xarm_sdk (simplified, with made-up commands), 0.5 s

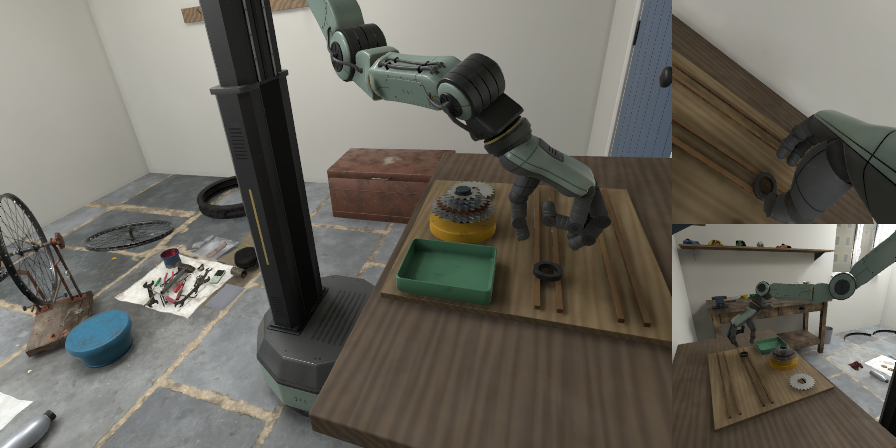R 665 -430 945, 1 0 -100, 100 -4 1, 52, tips 19 20 149, 31 92 150, 8 92 150, -14 48 79. Base. Camera 598 -1046 1298, -38 79 -48, 92 37 -12
arm.set_servo_cartesian([665.3, -430.1, 945.2, 179.7, -0.1, 88.0])
arm.set_gripper_position(387)
arm.move_thumb(19.1, 20.2, 148.9)
arm.move_index(30.8, 91.7, 150.1)
arm.move_middle(8.3, 91.9, 150.0)
arm.move_ring(-13.6, 48.2, 79.5)
base.move(0.0, 0.0, 0.0)

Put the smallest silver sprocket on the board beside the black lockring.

arm.set_servo_cartesian([615.2, -382.5, 978.9, 180.1, -0.5, 85.5])
arm.set_gripper_position(390)
arm.move_thumb(19.2, 19.8, 149.0)
arm.move_ring(-13.6, 48.2, 79.6)
